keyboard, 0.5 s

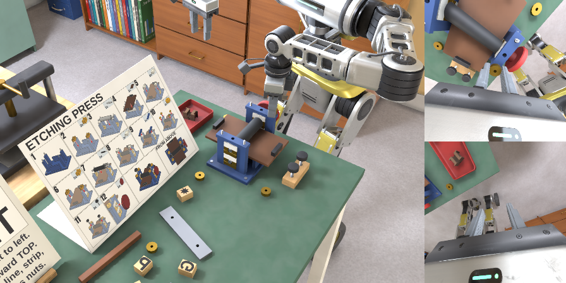R -34 719 1268, 0 100 0, -66 1 75, 48. L 164 790 983, 0 100 0, 23 0 97, 24. Base. Camera 1761, 0 68 73, 100 0 0

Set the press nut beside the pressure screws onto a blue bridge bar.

L> e2 x24
